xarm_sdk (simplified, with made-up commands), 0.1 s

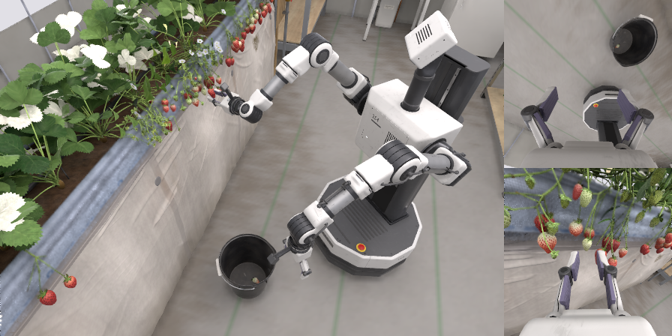R 665 -448 953, 31 -94 -17, -88 -35 33, 30. L 680 248 745, 0 0 -100, 0 -100 0, 96. Camera 1018 608 1752, -30 -59 -75, -89 45 0
right.set_servo_cartesian([664.8, -447.5, 953.3, 117.1, -68.0, -7.3])
right.set_gripper_position(267)
left.set_servo_cartesian([679.9, 248.0, 745.0, -180.0, 0.1, 0.0])
left.set_gripper_position(850)

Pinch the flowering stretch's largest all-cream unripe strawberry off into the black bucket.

right.set_servo_cartesian([669.4, -458.7, 950.6, 117.1, -68.0, -7.3])
right.set_gripper_position(268)
left.set_servo_cartesian([679.7, 248.0, 745.1, -180.0, 0.0, 0.0])
